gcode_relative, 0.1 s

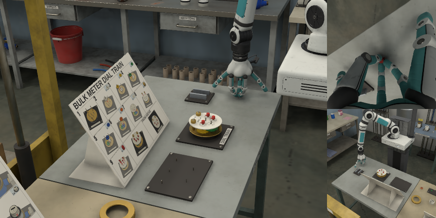R 391 -262 16, 0 0 -100, -14 99 0, 8, tips 0 -12 146, 105 -34 136, 7 10 146, -7 10 146, -106 -34 135. Base. Camera -23 1389 852, 37 -80 -47, -92 -40 -4

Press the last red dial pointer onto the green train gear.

G91 G1 X0.0 Y0.0 Z0.0 A0.0 B0.0 C0.0 S0.0
M100 (index) -2.3 0.8 1.5
